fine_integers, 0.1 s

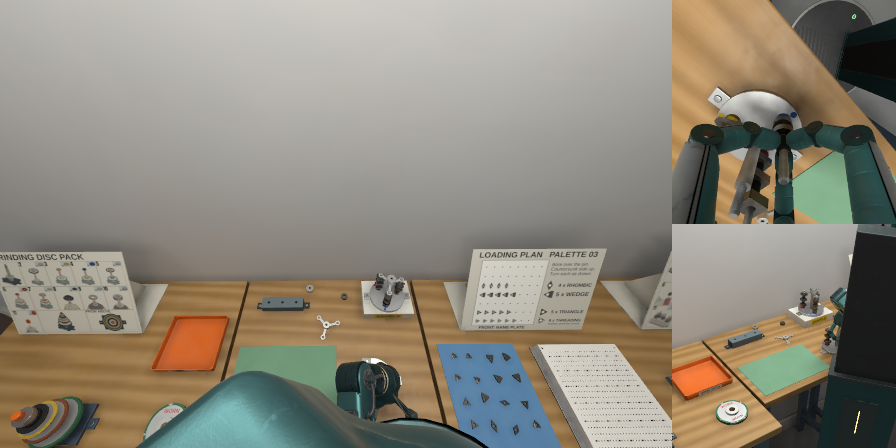R 255 100 906, 0 0 -100, -90 43 0, 9, tips 0 -13 135, 10 6 136, -12 7 136. Base. Head 50 46. Camera 82 62 1729, 45 53 -72, 76 -65 0
25473,10017,90553,16729,-26529,-4,895,0,-1300,13510,1031,595,13574,-1163,671,13554,0,0,0,8685,8031

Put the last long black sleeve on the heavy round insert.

25481,10027,90397,16759,-26543,19,0,0,-956,13270,434,297,13183,-549,321,13133,-2,-4,0,8672,8034
